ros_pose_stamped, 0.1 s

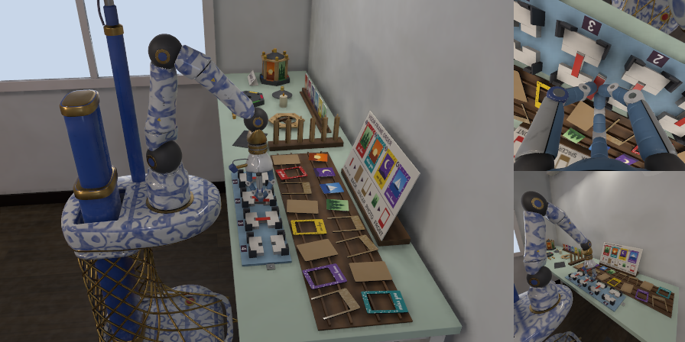R 351 -72 69, 4 -19 -98, 13 97 -19, 3, tips 0 -13 146, 5 4 145, -8 5 144. Base. Camera 208 -1267 895, 9 85 -52, 99 -11 0
pose: {position: {x: 0.3505, y: -0.0717, z: 0.0686}, orientation: {x: 0.061, y: 0.993, z: -0.096, w: 0.025}}
gripper: {position: 0.0034}
thumb: {thumb_x: 0.0000, thumb_y: -0.0132, thumb_z: 0.1459}
index: {index_x: 0.0046, index_y: 0.0041, index_z: 0.1450}
middle: {middle_x: -0.0084, middle_y: 0.0050, middle_z: 0.1444}
base: {forward: 0.0000, left: 0.0000, turn_left: 0.000}

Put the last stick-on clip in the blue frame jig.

pose: {position: {x: 0.3503, y: -0.1372, z: 0.0691}, orientation: {x: 0.040, y: 0.991, z: -0.121, w: 0.035}}
gripper: {position: 0.0000}
thumb: {thumb_x: 0.0000, thumb_y: -0.0090, thumb_z: 0.1440}
index: {index_x: 0.0009, index_y: 0.0007, index_z: 0.1425}
middle: {middle_x: -0.0052, middle_y: 0.0029, middle_z: 0.1426}
base: {forward: 0.0000, left: -0.0002, turn_left: 0.000}
